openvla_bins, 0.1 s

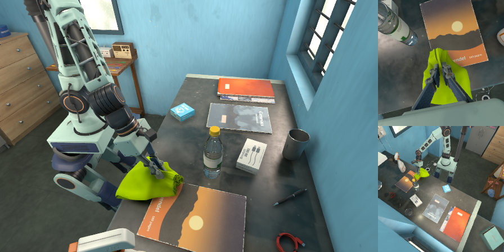R -96 147 640, 39 76 52, -27 63 -73, 9. Base. Camera 614, -3 -76 -64

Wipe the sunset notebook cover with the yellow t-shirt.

128 136 135 128 128 128 9 128 128 128
